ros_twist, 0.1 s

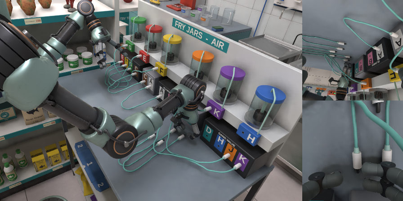R 583 -365 883, 9 0 -100, 14 99 1, 23, tips 0 -21 129, 12 19 130, -12 20 131. L 558 37 1069, 9 -66 -75, 99 14 0, 126, tips 0 75 146, 12 -74 146, -12 -74 147. Base. Camera -27 -668 1516, 63 51 -59, 67 -74 7

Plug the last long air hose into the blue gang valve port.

right_twist: {linear: {x: 0.002, y: 0.006, z: 0.000}, angular: {x: 0.00, y: 0.00, z: 0.00}}
right_gripper: {position: 0.023}
right_thumb: {thumb_x: 0.000, thumb_y: 0.000, thumb_z: 0.000}
right_index: {index_x: 0.000, index_y: 0.000, index_z: 0.000}
right_middle: {middle_x: 0.000, middle_y: 0.000, middle_z: 0.000}
left_twist: {linear: {x: 0.000, y: 0.000, z: 0.000}, angular: {x: 0.00, y: 0.00, z: 0.00}}
left_gripper: {position: 0.126}
left_thumb: {thumb_x: 0.000, thumb_y: 0.000, thumb_z: 0.000}
left_index: {index_x: 0.000, index_y: 0.000, index_z: 0.000}
left_middle: {middle_x: 0.000, middle_y: 0.000, middle_z: 0.000}
cmd_vel: {linear: {x: 0.000, y: 0.000}, angular: {z: 0.00}}
